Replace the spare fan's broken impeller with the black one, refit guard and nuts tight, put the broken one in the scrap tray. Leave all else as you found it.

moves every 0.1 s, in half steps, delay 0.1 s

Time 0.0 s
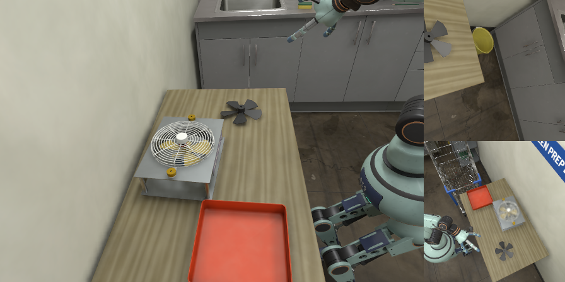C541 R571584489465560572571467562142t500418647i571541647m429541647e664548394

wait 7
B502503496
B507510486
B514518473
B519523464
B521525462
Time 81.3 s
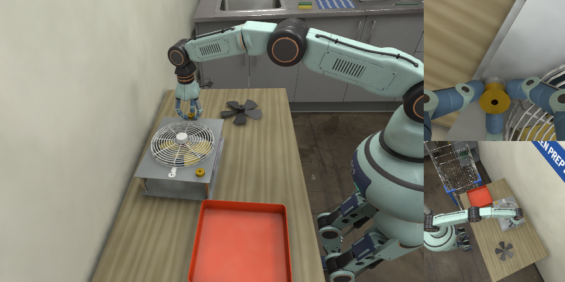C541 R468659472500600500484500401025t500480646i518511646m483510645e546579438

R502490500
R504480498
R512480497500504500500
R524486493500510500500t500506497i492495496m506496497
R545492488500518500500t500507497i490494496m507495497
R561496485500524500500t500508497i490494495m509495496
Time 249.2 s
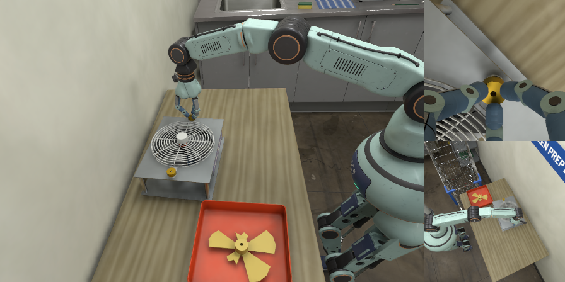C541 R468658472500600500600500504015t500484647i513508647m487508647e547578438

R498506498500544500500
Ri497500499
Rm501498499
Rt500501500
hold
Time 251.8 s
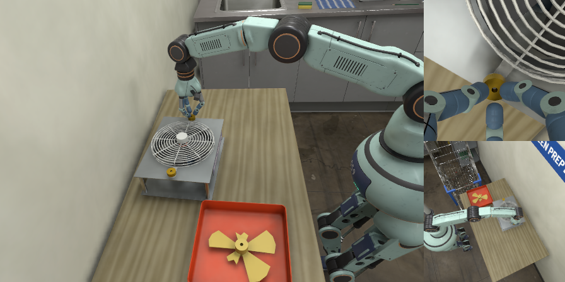C541 R468655472500600500400500496014t500485646i513508647m487508647e547576438

R500502500500390500500
R500500500500390500500
R500498500500390500500
R500500500500390500500
R500500500500390500500
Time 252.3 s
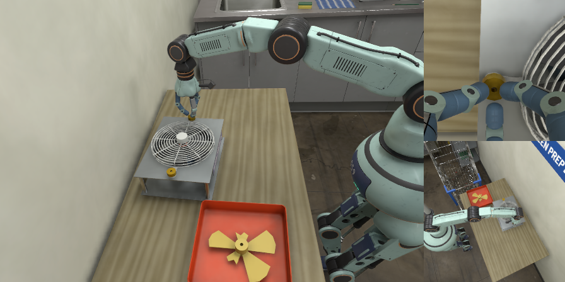C541 R468656472500600500462500408014t500485646i513508647m487508647e547577438

R500500500500390500500
R500500500500388502500
R500502500500390502500
R500502500502392500500
R500504500502408500500
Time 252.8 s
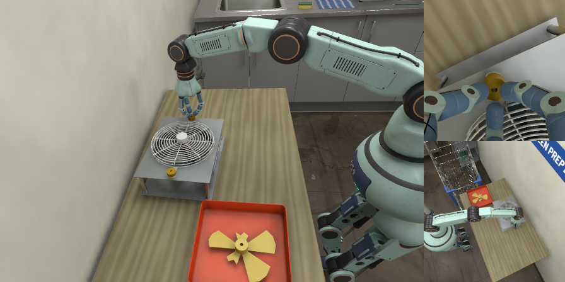C541 R468656472500600500552500414014t500485646i513508647m487508647e547577438

R500506500500428500500
R500510500500460500500
R500514500500490500500
R500510500500526500500
R500510500500558500500
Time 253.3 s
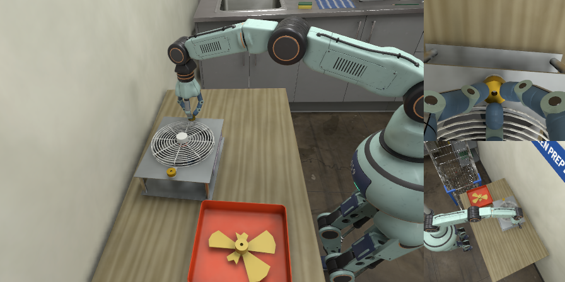C541 R468657472500600500581500442014t500485646i513507647m487508646e546578438

R498508500500586500500
R498508500500604500500
R500508500500612500500i500502500m499500500
R500508500500614500500
R498508500500614500500
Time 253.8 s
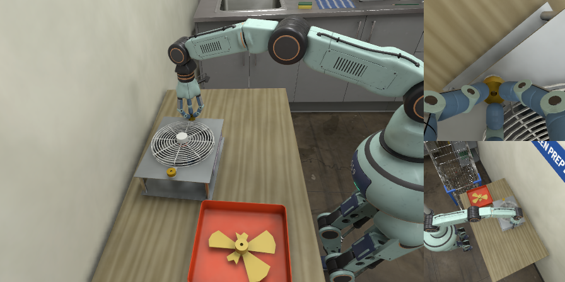C541 R468657472500600500509500400013t500485646i513506646m487508646e547578438

R498508500500612500500m499499501
R500508500498612500500i500503501
R500508502498612500500
R500508502500614498500m498499501
R500508500500614498500
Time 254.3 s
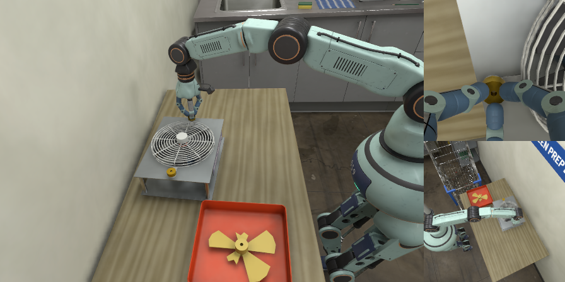C541 R468657472499600500419499442014t500485646i513507646m488508646e547577438

R500508500500614498500i501502502m498499502
R500508500498614500500m498499502
R500508500498612500500
R502510500500612498500i502503501m497499501
R500510500500614498500i502503501
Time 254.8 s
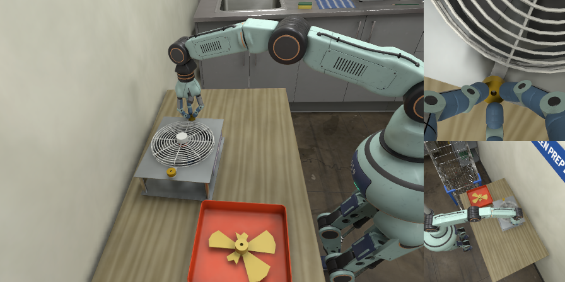C541 R468657472499600500409499541013t500485646i513507647m488508647e547578438

R500510500498614500500
R500510500498612500500
R500510500498612498500
R500512498500612498500
R500514498500614500500m496500502
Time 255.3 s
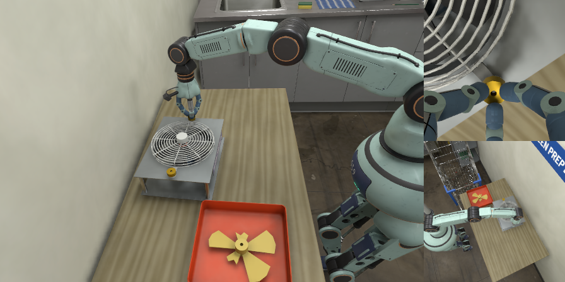C541 R468657472500600500488500599013t500485646i512507646m487507646e546578438

R500514498498614500500i503503502
R500516500498614500500
R500516500498614500500m496499502
R500516498498614498500
R498518498500612498500i503503502
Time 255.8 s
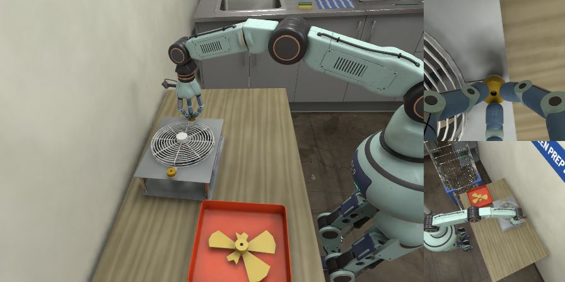C541 R468658472500600500586500551013t500485646i513507646m488507646e546578438

R498516498500610500500
R498516500500596500500m495500502
R498516500498576500500i503503502
R498516500498544500500
hold
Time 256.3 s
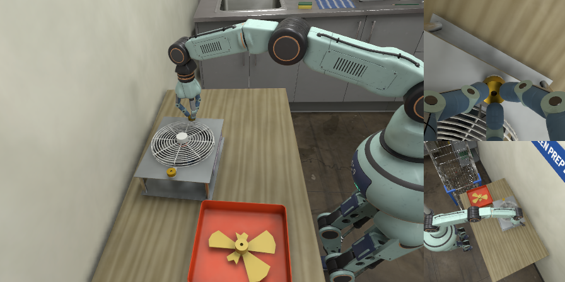C541 R468658472500600500598500481013t500485646i513507646m487508646e546578438

hold
R498506500i504504502
R498496500500498500500
R498492498500480500500m494499502
R500492498500458500500i500499500m497500501
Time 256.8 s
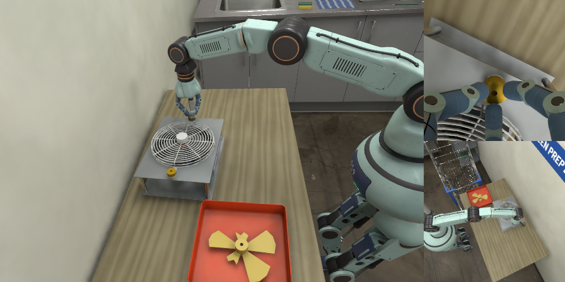C541 R468657472500600500599500485019t500485646i516511648m483507648e547578438

R500494500500430500500i498497499m502500499
R500496502500410500500i497497499m504501499
R500500500500402500500
R500500500500398502500m502500499
R500500500500396502500
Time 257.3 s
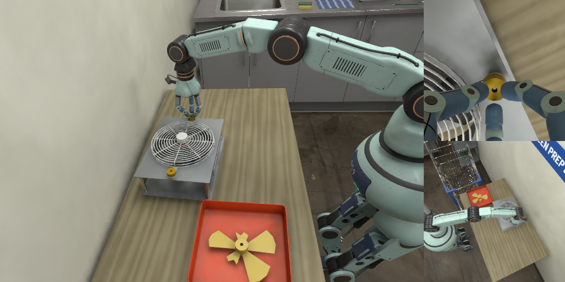C541 R468656472500600500579500562015t500485647i513508647m486508647e547577438

R502500500500398500500
R500502500500398500500
R500502500500398500500
R500502500500400500500
R500502500500402500500
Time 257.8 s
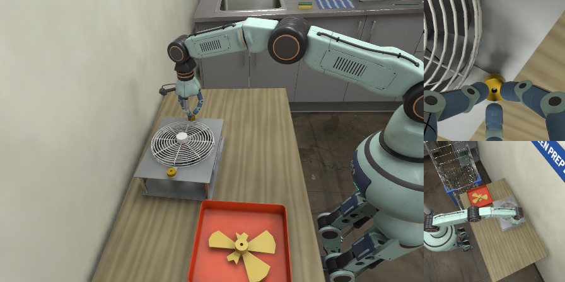C541 R468656472500600500504500600014t500485647i513508647m487508646e547577438

R500504500500418500500
R500506500500442500500
R500514500500468500500
R500522500500494500500
R500516500500522500500
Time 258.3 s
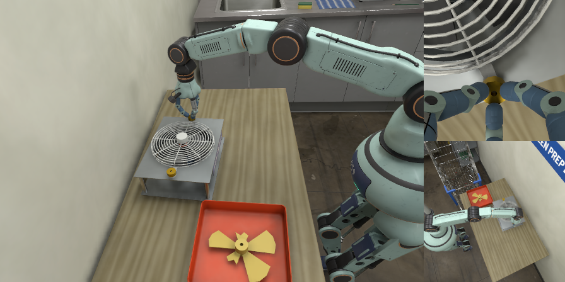C541 R468658472500600500451500587014t500485647i513508647m487507646e546578438

R500514498500548500500
R500514498498576500500t500499500
R500514498498600500500m499500502
R500514498498612498500
R500514498498612498500i498502499m497499502
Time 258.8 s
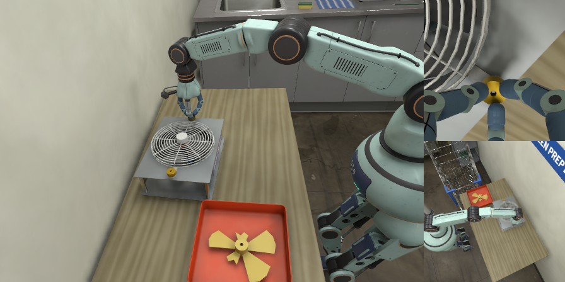C541 R468658472500600500522500597015t500485646i515505647m489510645e546578438

R498514498500612500500i497503499m496498503
R498514498500612500500i498503499
R498514498498612500500i499501500
R496514498498608500500t500501500m490495504
R496514498500588500500i500499501m488495505
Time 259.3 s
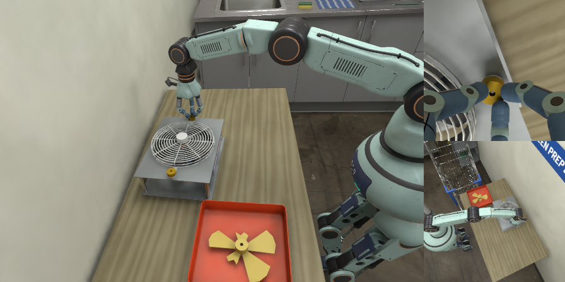C541 R468658472500600500591500541012t500485646i513508646m494511645e546578438

R498514498500564500500t500500501m487495505
R498514498500536500500m486497505
Rm485498505
Ri500501500m484497505
Rm482497505
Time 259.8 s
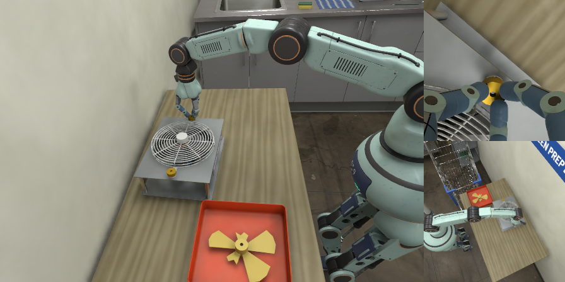C541 R468658472500600500600500504011t500485647i513507647m494509645e547578438

R496514498500508498500m481497505
R496514498500532498500m480497505
R498514498500552500500m481498505
R498514498500540500500t500499500m481498505
Rm481498505
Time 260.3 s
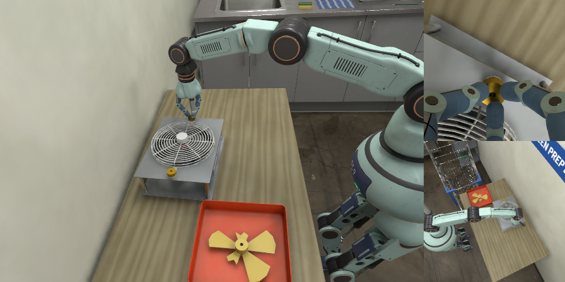C541 R468658472500600500598500480013t500485647i513508647m489506645e546578438

Rt500499500m481499505
hold
R496512496t500493501i505503500m476503505
R496502496t500482500i516509500m464511502
R496486496t500471499i525514500m450520498
R498458498500502502500t500475499i523513500m466518496
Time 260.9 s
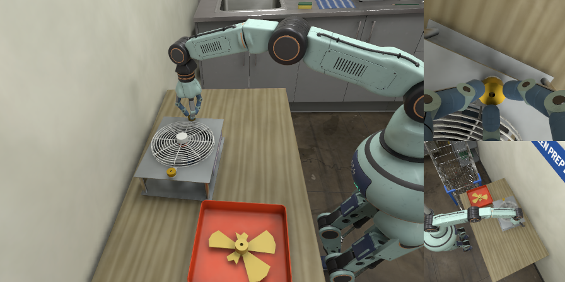C541 R468658472500600500597500477031t500477647i518511647m475508648e546578438

R500432494500500504500m470516496
R506418494505496510500m501506499
R510412497509490518500m513501501
R516412495513486527500m515498502
R520418493514484533500
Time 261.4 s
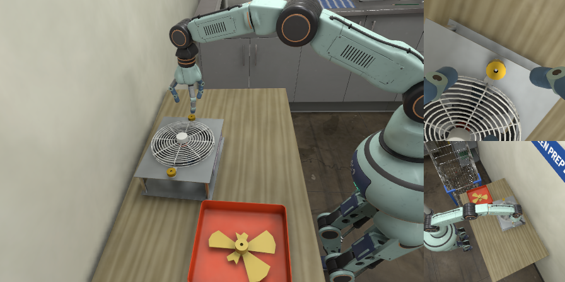C541 R469638472489599505598511483084t500452646i541524647m452526645e556554433

R520420491516484533500
R520422493518484533500
R518422493520484533500
R518424493522484531500
R518424493522484531500
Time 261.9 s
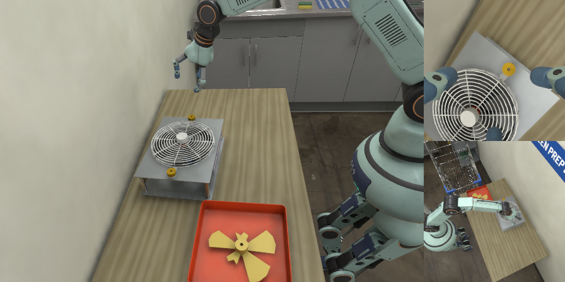C541 R473617470460590516592540500080t500452646i541524647m458524646e573532426

R518422493522486531500
R518426495523488529500
R514434495521488525500
R510452497515492519500
R506472498511496511500
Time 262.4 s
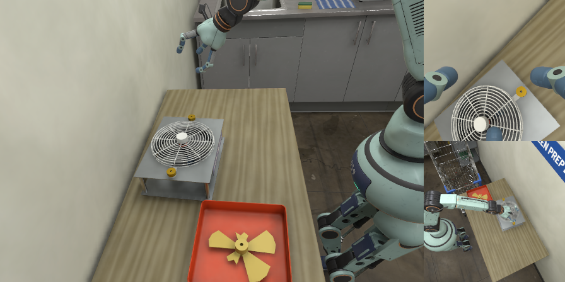C541 R477596468435571527576561523080t500452646i541524647m458524646e591519418

R502488500506498504500
R500496500
hold
hold
hold
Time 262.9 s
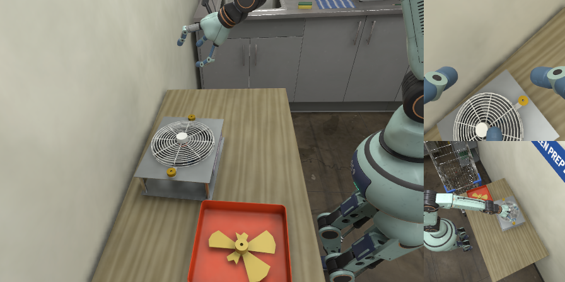C541 R477592468431566529572563527080t500452646i541524647m458524646e595517417

hold
hold
hold
hold
hold
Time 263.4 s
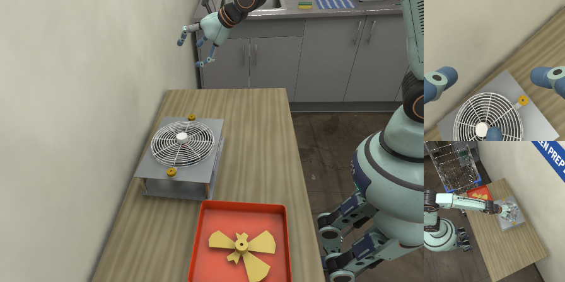C541 R477592468431566529572563527080t500452646i541524647m458524646e595517417

hold
